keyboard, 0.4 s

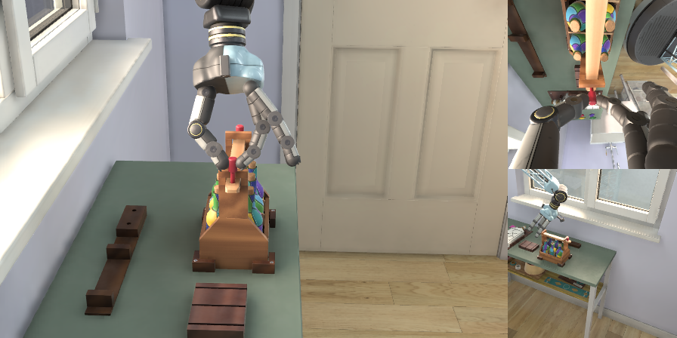R -31 451 1008, 5 89 -45, 100 -7 -3, 8, tips 0 -17 175, 30 95 176, 0 15 177, -30 97 176. Base. Camera 670, 0 42 91, 100 -1 0

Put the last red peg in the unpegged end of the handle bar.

> a1 f15 s1 x8
